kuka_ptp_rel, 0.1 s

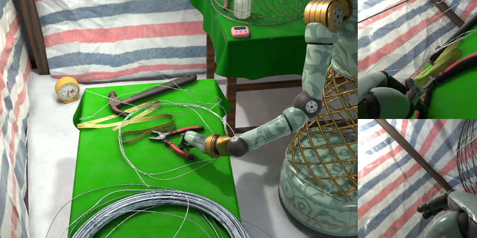R joints 123 26 28 127 -42 69 64, 425 2 347, 21 97 9, 98 -21 4, 81, tips 13 -10 103, 18 89 104, 3 90 105. L joints -20 27 -131 64 -73 -43 -89, 287 501 13, 48 10 -87, -85 -18 -49, 0, tips 31 -70 73, 17 -48 106, 4 -34 54. Torso joints 430. Camera -424 1288 1110, 50 -54 -68, -76 -65 -4

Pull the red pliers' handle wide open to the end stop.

L: PTP_REL {A1 -0.39, A2 -0.23, A3 0.03, A4 0.64, A5 -0.06, A6 0.14, A7 0.29}
L: SET_thumb({thumb_x -1.0, thumb_y -0.2, thumb_z 0.4})
L: SET_index({index_x 1.4, index_y 0.7, index_z 0.0})
